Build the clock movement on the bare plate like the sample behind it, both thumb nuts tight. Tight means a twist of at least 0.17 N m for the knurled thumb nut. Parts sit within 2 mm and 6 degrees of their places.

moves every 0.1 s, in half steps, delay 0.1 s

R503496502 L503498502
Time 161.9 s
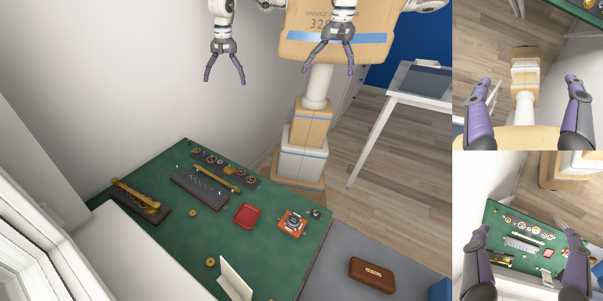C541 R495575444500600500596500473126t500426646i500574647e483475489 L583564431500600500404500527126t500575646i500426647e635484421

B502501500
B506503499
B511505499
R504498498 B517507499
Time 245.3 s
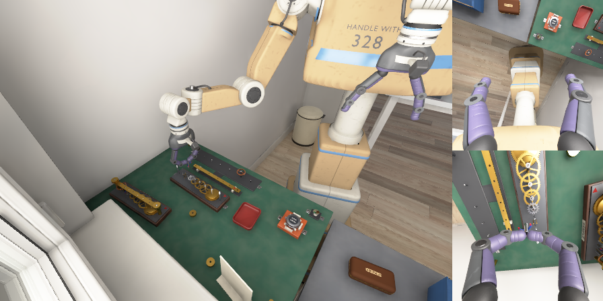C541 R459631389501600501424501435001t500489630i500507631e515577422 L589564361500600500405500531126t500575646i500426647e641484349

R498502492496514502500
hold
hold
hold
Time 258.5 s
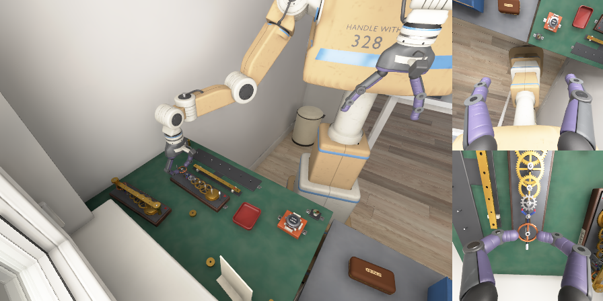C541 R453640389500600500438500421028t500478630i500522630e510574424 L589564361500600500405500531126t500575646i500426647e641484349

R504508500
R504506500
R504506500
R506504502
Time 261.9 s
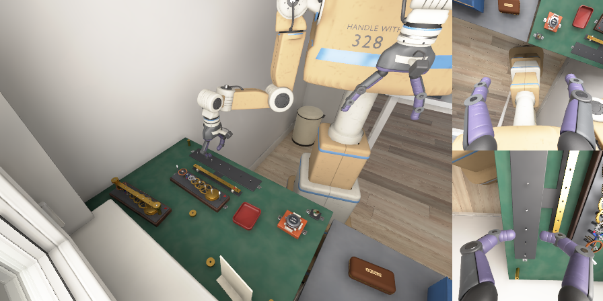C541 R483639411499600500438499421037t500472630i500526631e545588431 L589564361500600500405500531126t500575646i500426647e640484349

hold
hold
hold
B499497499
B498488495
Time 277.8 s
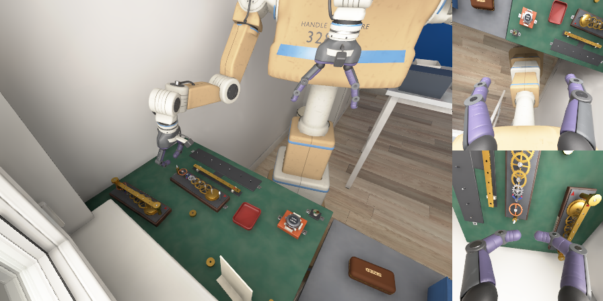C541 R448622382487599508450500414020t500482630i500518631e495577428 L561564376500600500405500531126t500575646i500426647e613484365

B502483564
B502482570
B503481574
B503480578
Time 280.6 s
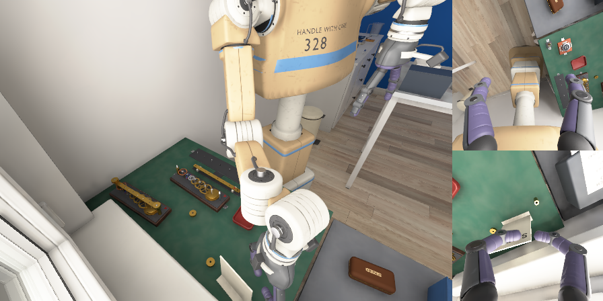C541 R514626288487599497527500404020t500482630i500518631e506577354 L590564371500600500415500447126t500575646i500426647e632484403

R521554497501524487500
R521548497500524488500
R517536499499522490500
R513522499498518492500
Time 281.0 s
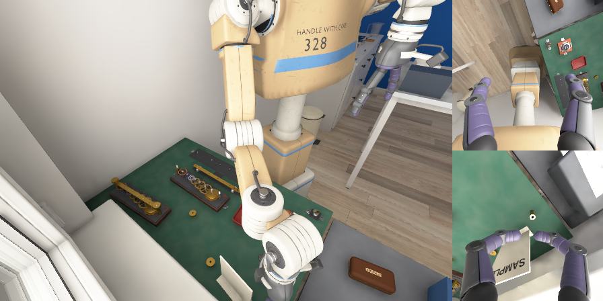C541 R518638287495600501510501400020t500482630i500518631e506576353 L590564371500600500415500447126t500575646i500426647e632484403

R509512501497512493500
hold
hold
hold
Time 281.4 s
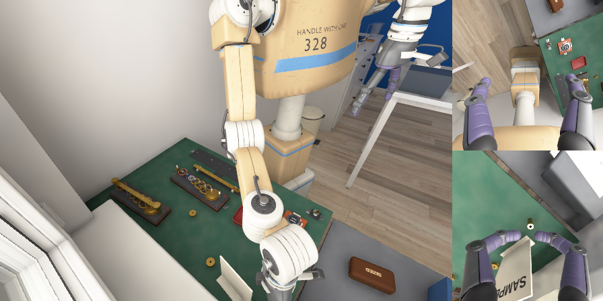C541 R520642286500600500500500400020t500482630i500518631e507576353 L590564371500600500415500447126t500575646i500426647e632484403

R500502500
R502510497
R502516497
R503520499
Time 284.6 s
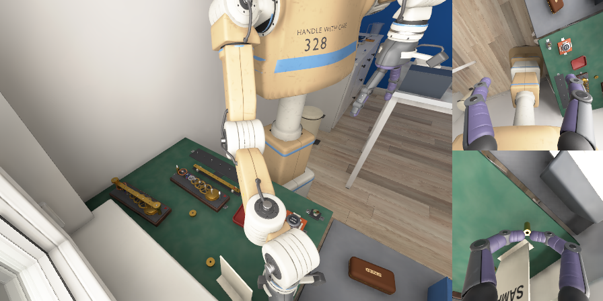C541 R521643286500600499500499400006t500488629i500511630e507576352 L590564371500600500415500447126t500575646i500426647e632484403

R503460554
R504472557
R502484549
R500492533
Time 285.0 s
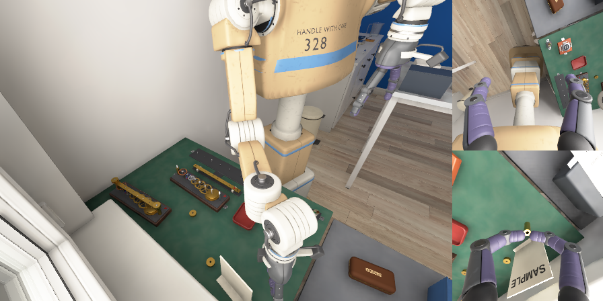C541 R521636294500600499500499400006t500488629i500511630e509582363 L590564371500600500415500447126t500575646i500426647e632484403

R499496521
R501498510t500502499i500498499
hold
hold
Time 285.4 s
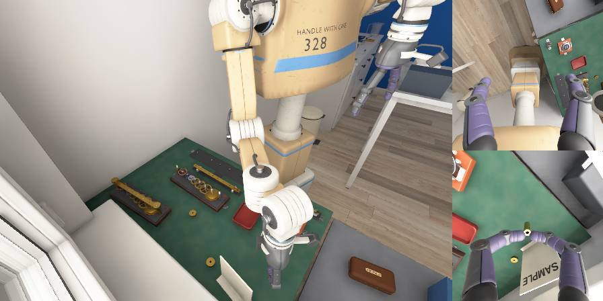C541 R521635300500600499500499400006t500488629i500511630e510583367 L590564371500600500415500447126t500575646i500426647e632484403

hold
B500501497
B498505487
B496511472
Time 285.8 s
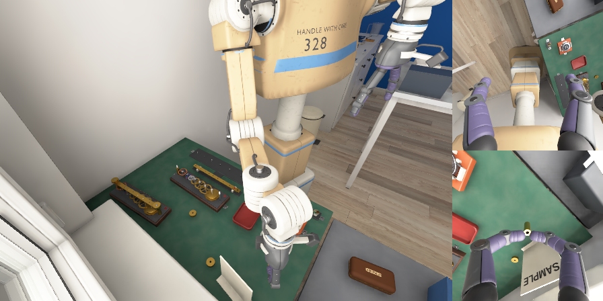C541 R520635301499600500499500400006t500488629i500511630e510583367 L590564371500600500415500448126t500575646i500426647e632484402

B495517458
B493522447
B492526438
B492528432
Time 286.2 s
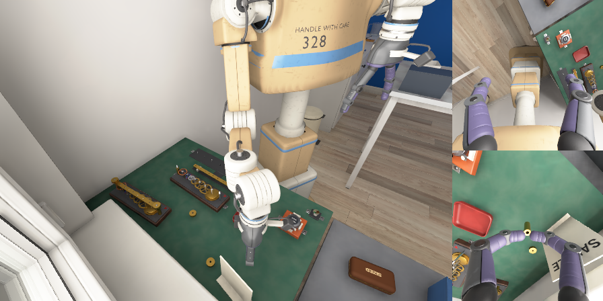C541 R508635314499600500486500401006t500488629i500511630e507583379 L587564374500600500408500460126t500575646i500426647e633484399

B492529429
B491529428
B492527432
B493525439
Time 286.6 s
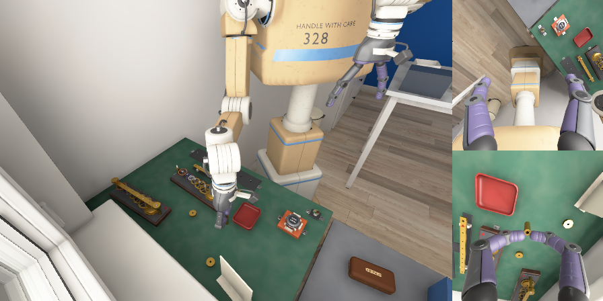C541 R493635337499600500465500406006t500488629i500511630e505583400 L582564378500600500402500480126t500575646i500426647e633484394

R502496501 B494521449
B495515462
B496510477
hold
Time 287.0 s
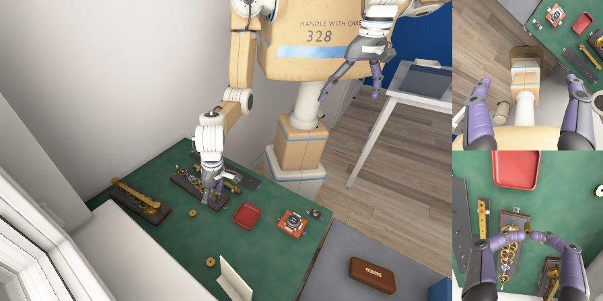C541 R486635353499600500452500412006t500488629i500511630e507583416 L580564382500600500400500494126t500575646i500426647e631484390

hold
hold
hold
hold
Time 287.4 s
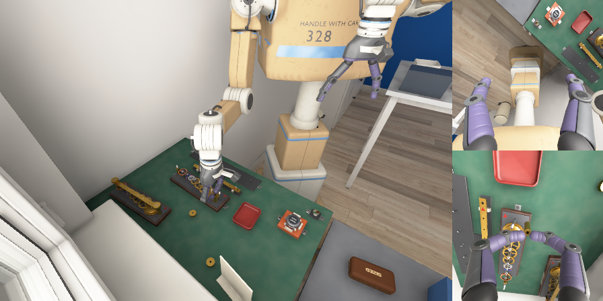C541 R485635354500600500452500412006t500488629i500511630e507583418 L579564382500600500400500495126t500575646i500426647e632484390

hold
R505490508500504500500
R507484514500508500500
R514474523500516500500
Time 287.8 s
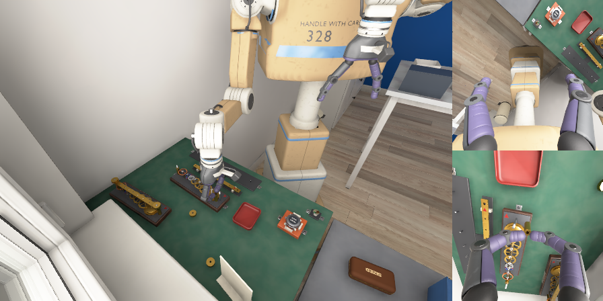C541 R486634355500600500450500413006t500488629i500511630e508583418 L580564382500600500400500495126t500575646i500426647e632484390

R518464531500522500500
R518472528500518500500
R513488518500510500500
R506498509500506500500
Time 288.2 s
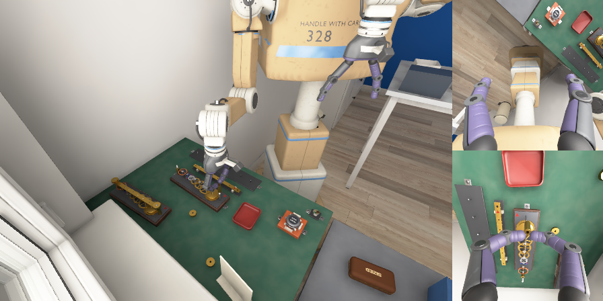C541 R489629360500600499439499420006t500488629i500511630e512585422 L580564382500600500400500495126t500575646i500426647e632484390

R502502504
hold
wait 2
R501496503
R497496501
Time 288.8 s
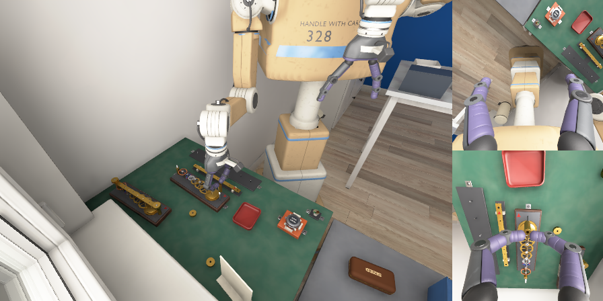C541 R489630360500600500438500422006t500488629i500511630e512585423 L580564382500600500400500495126t500575646i500426647e632484390

hold
hold
R502498504
R502500504
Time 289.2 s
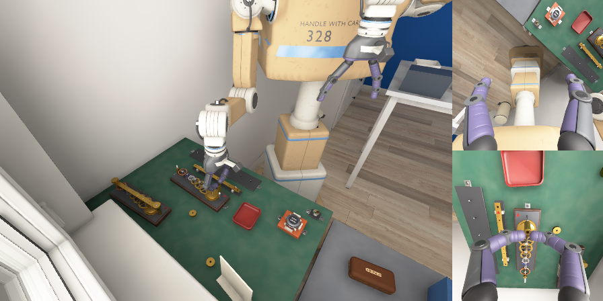C541 R489630360500600500438500422006t500488629i500511630e512585422 L580564382500600500400500495126t500575646i500426647e632484390

R502502501
R502502501
R502502501
R502502504
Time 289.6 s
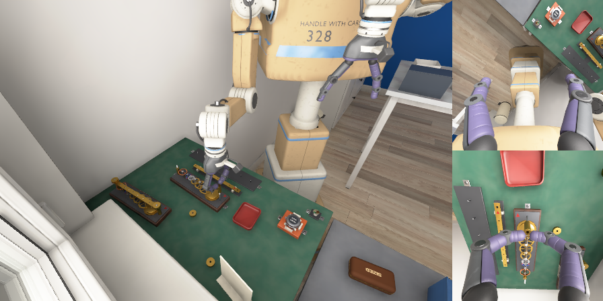C541 R489631360500600500438500422006t500488629i500511630e512585423 L580564382500600500400500495126t500575646i500426647e632484390

R502504504
R503506502
R502506501
R502506501
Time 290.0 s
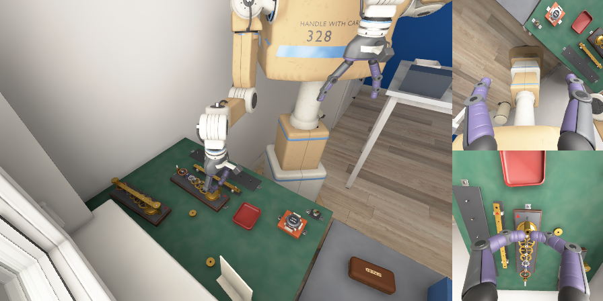C541 R489632360500600500438500422006t500488629i500511630e512586423 L580564382500600500400500495126t500575646i500426647e632484390

R502508504
R502508504
R502508501
R502508501
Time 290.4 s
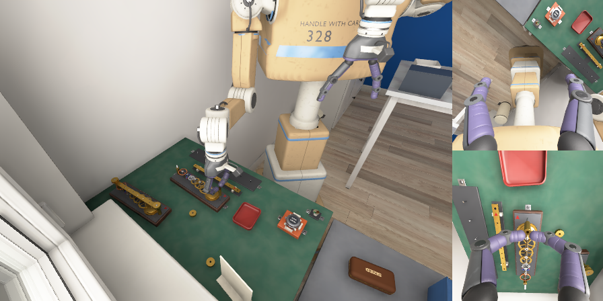C541 R489635360500600500438500422006t500488629i500511630e511586424 L580564382500600500400500495126t500575646i500426647e632484390

R501506503
R502506504
R502508504
R502508501
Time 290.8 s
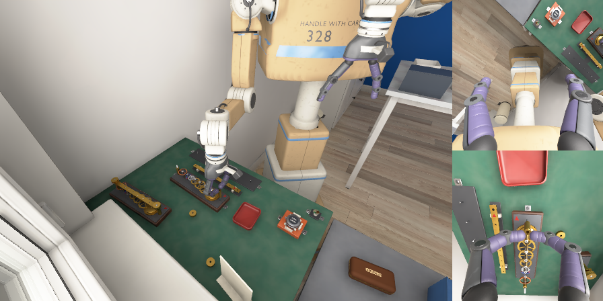C541 R489637360500600500438500422006t500488629i500511630e511586424 L580564382500600500400500495126t500575646i500426647e632484390

R502508501
R501508503
R501508503
R503506502
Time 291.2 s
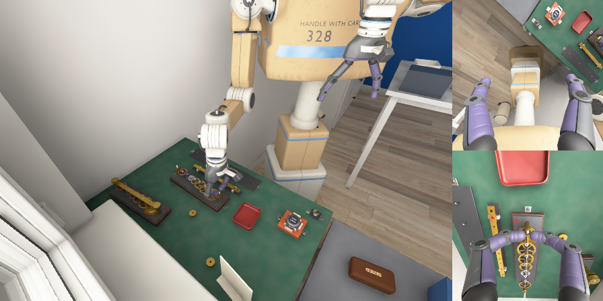C541 R489640360500600500438500422006t500488629i500511630e510586425 L580564382500600500400500495126t500575646i500426647e632484390

R503506502
R501508503
R501506503
hold
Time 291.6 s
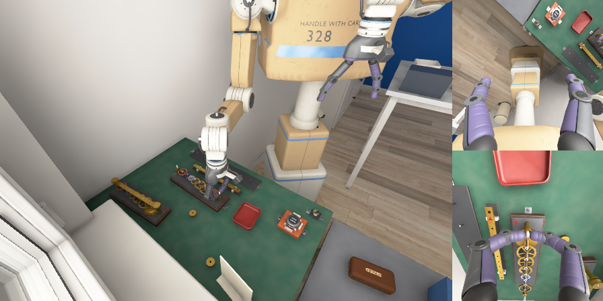C541 R489642360500600500438500422006t500488629i500511630e509586425 L580564382500600500400500495126t500575646i500426647e632484390

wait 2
Rt500501500i500499500
Rt500500501i500499500
Rt500498500i500502500
Rt500495500i500505500
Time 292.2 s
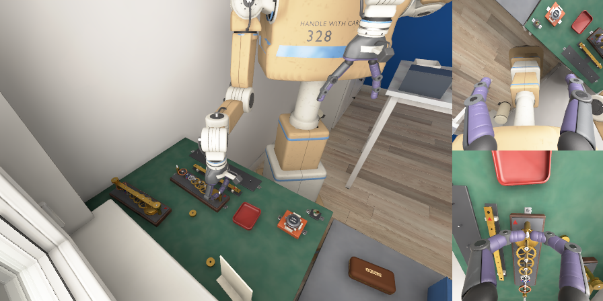C541 R489642360500600499438499422006t500488629i500511630e509586425 L580564382500600500400500495126t500575646i500426647e632484390

hold
hold
Ri500502500
hold
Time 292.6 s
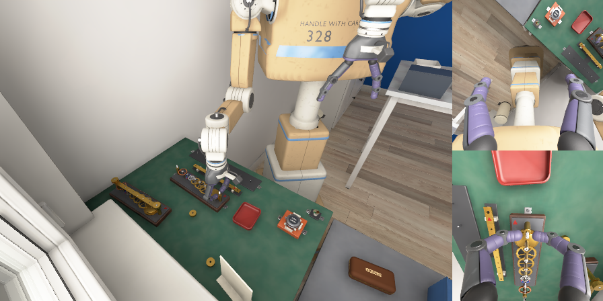C541 R489643360500600500438500422016t500483629i500515630e509586425 L580564382500600500400500495126t500575646i500426647e632484390

hold
R502494501i500501501
R502492501t500500501
R503486502
R503476507
R500464514
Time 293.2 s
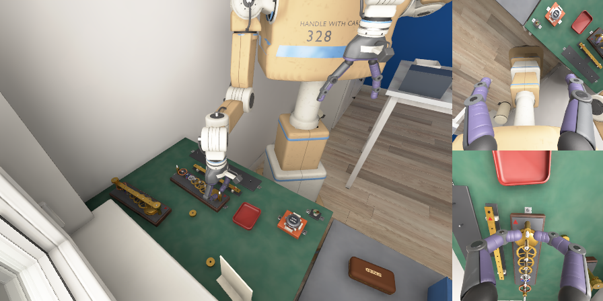C541 R489642360500600500438500422017t500483630i500517631e510586425 L580564382500600500400500495126t500575646i500426647e632484390

R497462531499500502500
R495472549
R492488568498498503500
R489502581495500504500
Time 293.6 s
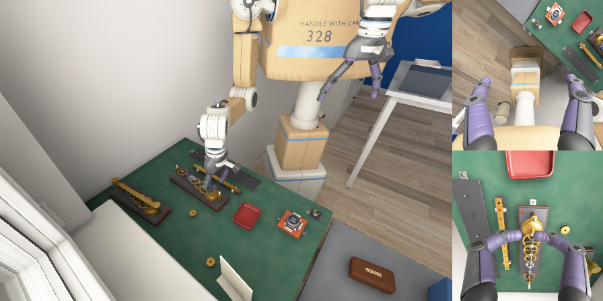C541 R488635365499600499438498422017t500483630i500517631e513587429 L580564382500600500400500495126t500575646i500426647e632484390

R489516583495500504500
R491532573
R492542557499500502500
R496548536499500502500
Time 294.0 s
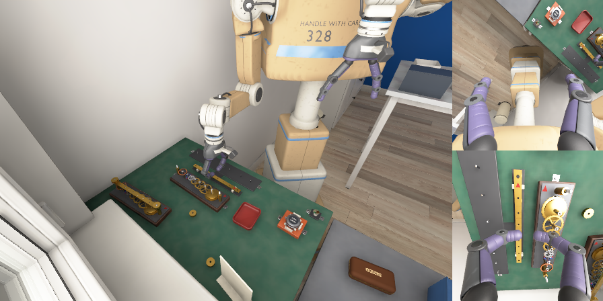C541 R485638381497600495438494421017t500483630i500517631e519589444 L580564383500600500400500495126t500575646i500426647e632484390

R499546521
R501536510499500502500
R501526506
R502516504
